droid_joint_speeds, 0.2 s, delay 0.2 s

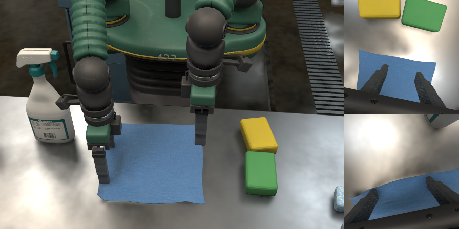R joints -10 40 1 90 -1 50 95, 542 -107 4, 0 0 -100, -99 -11 0, 102. L joints 0 28 14 89 -7 64 -74, 522 116 113, 0 0 -100, 100 1 0, 58. Torso joints 614. Base. Camera 1203 131 786, -73 -9 -68, -11 99 -1

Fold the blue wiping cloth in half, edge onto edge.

[0.00, 0.01, 0.00, -0.02, 0.00, 0.01, -0.01, 0.00, 0.00, 0.00, 0.00, 0.00, 0.00, 0.00, 0.00, 0.47, 0.000, 0.000, 0.000, 0.00]
